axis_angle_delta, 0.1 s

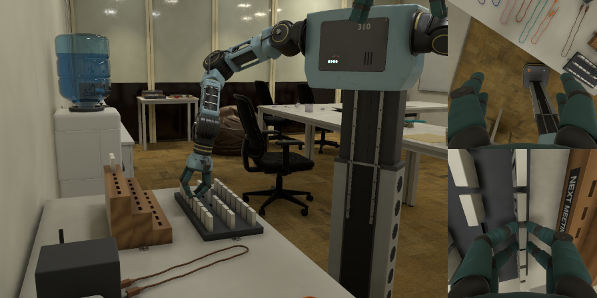R 363 -392 68, 19 -12 -97, 83 -51 22, 7, tips 19 -11 130, 19 11 131, -19 11 131, -19 -12 131. L 503 232 561, 0 0 -100, 0 -100 0, 112, tips 19 66 131, 19 -66 131, -19 -66 131, -19 66 131. Base. Camera 1240 457 468, -76 -62 -20, -64 77 1

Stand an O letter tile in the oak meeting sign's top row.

right position: 0.7 -0.4 3.3; rotation: -0.44 -0.90 -0.08 0.1; gripper: 0.0; thumb: 0.0 1.4 -0.6; index: 0.0 -2.1 -1.1; middle: 0.0 -2.3 -1.2; ring: 0.0 2.1 -1.1
left position: 0.0 0.0 0.0; rotation: -0.34 -0.94 -0.07 0.1
base: 0.0 0.0 0.0
